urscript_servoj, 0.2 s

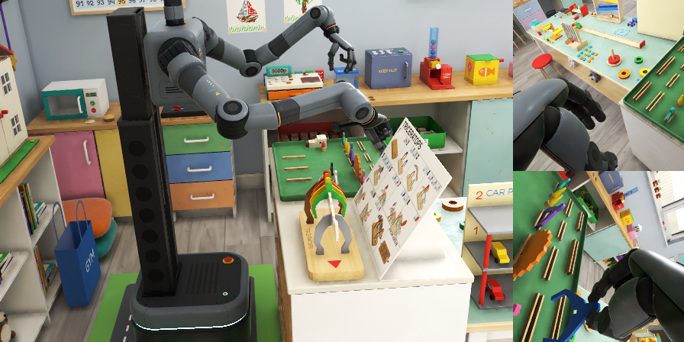R joints 36 53 -28 83 85 -53 -65, 698 -287 137, 44 -4 -90, 30 95 10, 1, tips 16 33 123, 24 58 125, 6 44 72, -13 40 64. L joints 39 37 0 91 60 -97 7, 633 275 255, -22 -24 -95, -92 36 12, 42, tips 17 -17 124, 26 -76 125, 6 -76 124, -13 -40 66. Torso joints 636. Base. Camera 344 -1961 814, -2 92 -40, 100 0 -6
servoj([0.6317, 0.9334, -0.4810, 1.4523, 1.4875, -0.9265, -1.1403]) # right
rq_move(253) # right
set_thumb([0.016, 0.033, 0.123]) # right
set_index([0.024, 0.058, 0.125]) # right
set_middle([0.006, 0.044, 0.072]) # right
set_ring([-0.013, 0.040, 0.064]) # right
servoj([0.6787, 0.6419, -0.0027, 1.5858, 1.0409, -1.6962, 0.1191]) # left
rq_move(143) # left
set_thumb([0.017, -0.017, 0.124]) # left
set_index([0.026, -0.076, 0.125]) # left
set_middle([0.006, -0.076, 0.124]) # left
set_ring([-0.013, -0.040, 0.066]) # left
set_torso([0.636])
set_base([0.000, 0.000, 0.0000])

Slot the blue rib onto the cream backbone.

servoj([0.6374, 0.9388, -0.4774, 1.4585, 1.4898, -0.9364, -1.1309]) # right
rq_move(255) # right
set_thumb([0.018, 0.043, 0.121]) # right
set_index([0.023, 0.048, 0.122]) # right
set_middle([0.006, 0.044, 0.069]) # right
set_ring([-0.013, 0.040, 0.062]) # right
set_index([0.027, -0.076, 0.125]) # left
set_middle([0.006, -0.077, 0.124]) # left
set_base([0.000, 0.000, 0.0002])
